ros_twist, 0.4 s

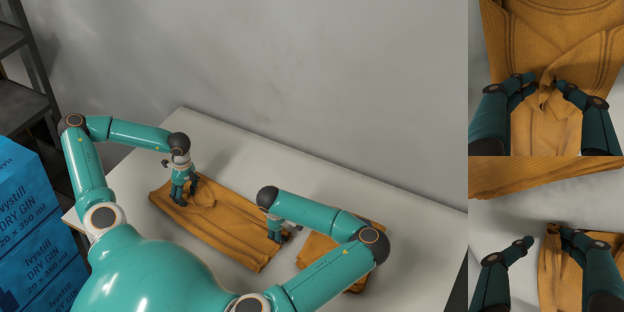R 499 -57 33, 37 0 -93, -93 -1 -37, 38, tips 0 -28 146, 12 27 147, -12 27 147. L 432 282 26, 0 0 -100, 100 0 0, 32, tips 0 25 146, 12 -25 147, -12 -24 147. Camera -362 -589 1327, 55 46 -70, 60 -80 -5

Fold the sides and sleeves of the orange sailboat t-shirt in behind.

right_twist: {linear: {x: 0.000, y: 0.000, z: 0.000}, angular: {x: 0.00, y: 0.00, z: 0.00}}
right_gripper: {position: 0.038}
right_thumb: {thumb_x: 0.000, thumb_y: 0.000, thumb_z: 0.000}
right_index: {index_x: 0.000, index_y: 0.000, index_z: 0.000}
right_middle: {middle_x: 0.000, middle_y: 0.000, middle_z: 0.000}
left_twist: {linear: {x: -0.052, y: 0.000, z: 0.001}, angular: {x: 0.00, y: 0.00, z: 0.00}}
left_gripper: {position: 0.032}
left_thumb: {thumb_x: 0.000, thumb_y: 0.000, thumb_z: 0.000}
left_index: {index_x: 0.000, index_y: 0.000, index_z: 0.000}
left_middle: {middle_x: 0.000, middle_y: 0.000, middle_z: 0.000}
